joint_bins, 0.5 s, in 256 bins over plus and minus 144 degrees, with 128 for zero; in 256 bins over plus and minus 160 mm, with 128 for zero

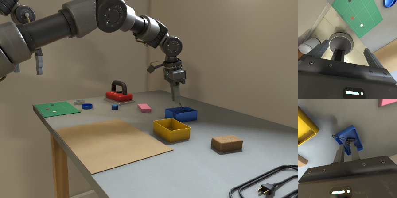R joints -55 147 9 54 -41 48 -7, 638 -606 940, 17 -10 -98, 81 59 8, 20. L joints 149 -12 -132 94 -27 53 -155, 455 -41 1032, 0 0 -100, 0 -100 0, 110. Torso joints 598. Camera -254 -838 1153, 91 35 -23, 37 -93 3

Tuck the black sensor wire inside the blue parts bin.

123 128 130 125 128 129 92 52 128 128 128 128 128 128 128 255 129
